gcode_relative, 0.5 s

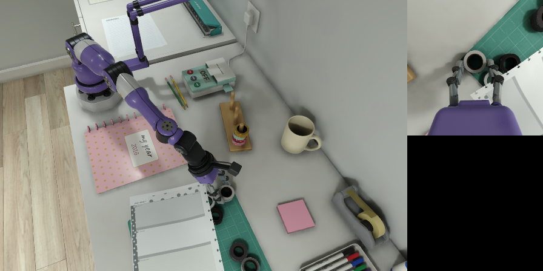R 509 246 26, 33 37 -87, 74 -68 0, 45. Camera 815 63 768, -55 22 -81, 38 93 0

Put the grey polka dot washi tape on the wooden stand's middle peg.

G91 G1 X-25.1 Y15.1 Z30.7 A0.1 B-0.2 C1.6 S40.6
